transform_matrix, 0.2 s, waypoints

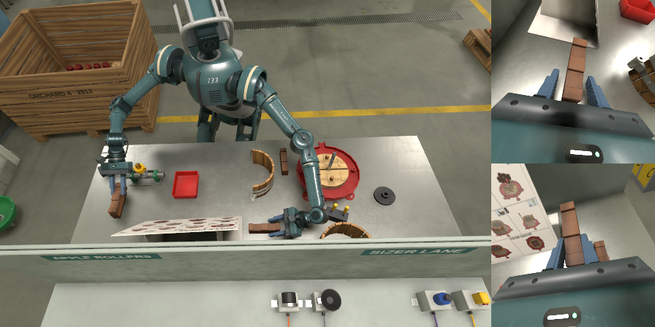R 662 -120 166, 75 34 -57, 41 -91 -1, 30. L 513 489 35, 34 -75 -56, -91 -41 0, 52. Base. Camera 892 594 1116, -48 -26 -84, -41 91 -5
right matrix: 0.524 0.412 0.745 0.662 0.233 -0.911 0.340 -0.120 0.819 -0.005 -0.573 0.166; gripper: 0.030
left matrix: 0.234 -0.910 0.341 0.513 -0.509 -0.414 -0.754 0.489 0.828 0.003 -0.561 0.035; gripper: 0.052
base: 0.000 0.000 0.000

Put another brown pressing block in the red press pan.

right matrix: 0.523 0.412 0.746 0.662 0.232 -0.911 0.341 -0.120 0.820 -0.005 -0.572 0.166; gripper: 0.000
left matrix: 0.234 -0.910 0.343 0.514 -0.510 -0.415 -0.753 0.488 0.828 0.001 -0.561 0.034
